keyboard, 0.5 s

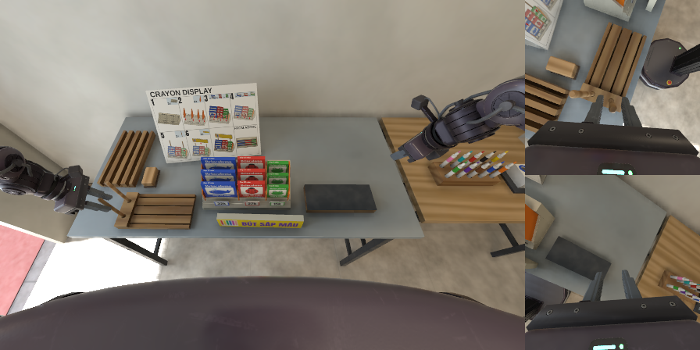R 399 482 386, 0 92 38, 83 -22 52, 34. L -504 632 297, 39 91 11, 27 0 -96, 32. Base. Head 0 57. Camera 773, 0 84 54, 100 0 0

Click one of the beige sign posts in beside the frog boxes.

L> x32
